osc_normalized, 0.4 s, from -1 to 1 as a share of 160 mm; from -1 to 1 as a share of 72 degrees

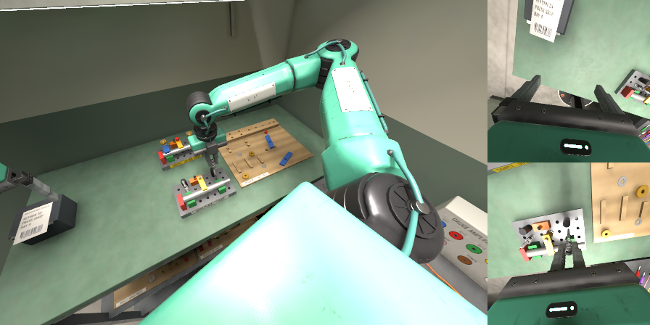R 490 -216 1005, 0 0 -100, -20 -98 0, 14. L 566 238 1093, 0 0 -100, 0 -100 0, 110. Base. Head -40 48. Camera 116 -50 1444, 51 -43 -75, -64 -77 0

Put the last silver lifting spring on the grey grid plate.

[0.006, 0.002, -0.038, 0.000, 0.000, 0.000, 1.00, 0.000, 0.000, 0.000, 0.000, 0.000, 0.000, -1.00, 0.000, 0.000, 0.000, 0.000, 0.000]
